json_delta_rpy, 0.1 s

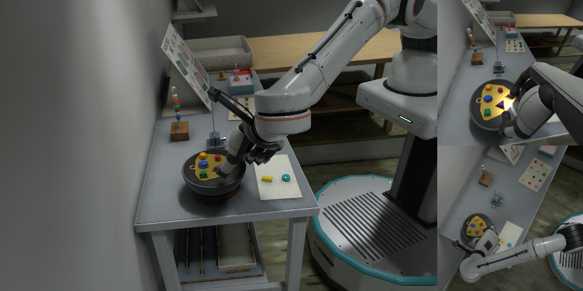R 759 117 94, 43 -29 -86, -66 -74 -8, 30, tips 22 30 161, 22 100 164, 9 62 106, -14 57 94, -30 55 85. Base. Camera 962 697 540, -26 -80 -54, -94 34 -7

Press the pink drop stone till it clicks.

{"arm": {"position": {"x": -2.7, "y": 12.7, "z": 8.4}, "rotation": {"roll": -0.9, "pitch": 0.2, "yaw": 2.6}, "grip": 0.38, "index": {"index_x": 0.8, "index_y": -2.2, "index_z": 0.2}}, "base": {"forward": -0.3, "left": -0.1, "turn_left": -0.1}}
